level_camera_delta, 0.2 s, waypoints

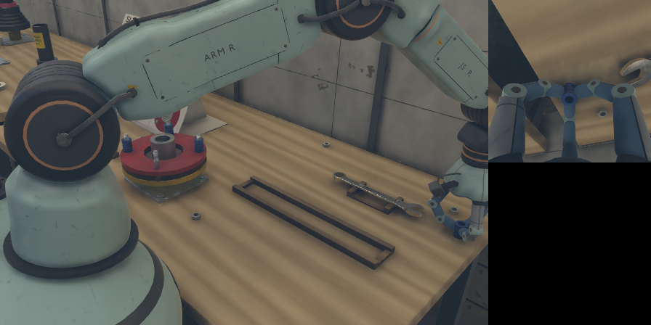R 406 531 699, 0 100 -1, 10 1 100, 17, tips 0 -18 132, 14 8 132, -13 7 132. Base. Camera 544, 0 48 88, 100 0 0

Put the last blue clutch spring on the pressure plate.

R499489500500500500485t500503498i494497496m505498497 B500500500
